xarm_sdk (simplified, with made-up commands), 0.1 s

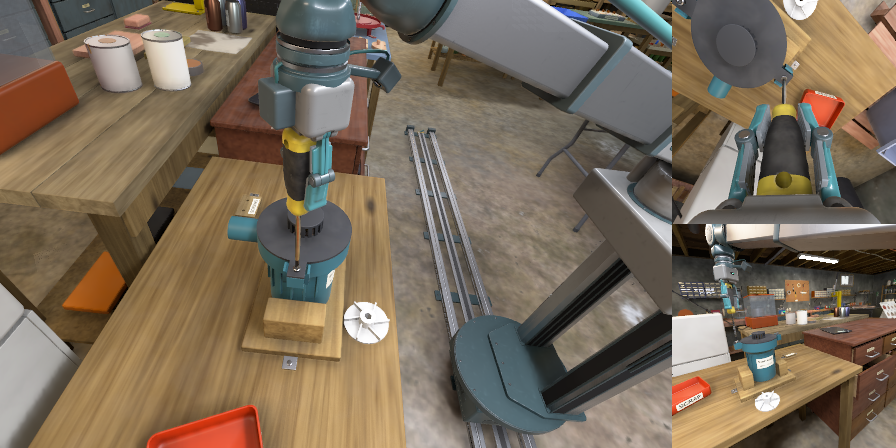R 801 253 370, 0 0 -100, -63 77 0, 32. Base. Camera 777 561 607, -4 -73 -69, -99 -5 11
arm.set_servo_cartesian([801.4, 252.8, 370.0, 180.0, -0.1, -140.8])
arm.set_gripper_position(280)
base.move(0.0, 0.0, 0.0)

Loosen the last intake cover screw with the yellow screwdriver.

arm.set_servo_cartesian([799.9, 256.7, 370.0, 180.0, -0.1, -177.3])
arm.set_gripper_position(200)
